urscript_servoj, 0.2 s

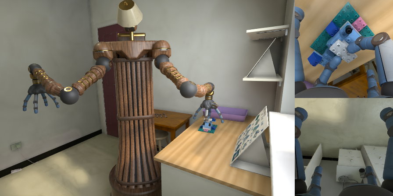R joints 17 64 75 123 -75 -115 -144, 230 -701 286, 0 0 -100, 98 17 0, 195, tips 0 -110 179, 109 0 179, 0 109 179, -109 0 179. L joints 8 68 112 129 -59 -88 2, 183 615 86, 0 0 -100, 81 -59 0, 26, tips 0 23 162, 115 0 177, 0 -22 162, -115 0 177. Torso joints 369. Base. Camera 1487 -11 566, -98 8 -20, 9 100 -4
servoj([0.2994, 1.1253, 1.3158, 2.1524, -1.3050, -2.0135, -2.5076]) # right
rq_move(0) # right
set_thumb([0.000, -0.110, 0.179]) # right
set_index([0.109, 0.000, 0.179]) # right
set_middle([0.000, 0.109, 0.179]) # right
set_ring([-0.109, 0.000, 0.179]) # right
servoj([0.1383, 1.1939, 1.9608, 2.2531, -1.0369, -1.5343, 0.0289]) # left
rq_move(221) # left
set_thumb([0.000, 0.023, 0.162]) # left
set_index([0.115, 0.000, 0.177]) # left
set_middle([0.000, -0.022, 0.162]) # left
set_ring([-0.115, 0.000, 0.177]) # left
set_torso([0.369])
set_base([0.000, 0.000, 0.0000])

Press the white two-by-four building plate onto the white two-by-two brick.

servoj([0.1367, 1.1952, 1.9598, 2.2541, -1.0386, -1.5357, 0.0300]) # left
rq_move(214) # left
set_thumb([0.000, 0.026, 0.162]) # left
set_index([0.116, 0.000, 0.177]) # left
set_middle([0.000, -0.026, 0.162]) # left
set_base([0.000, 0.000, -0.0002])
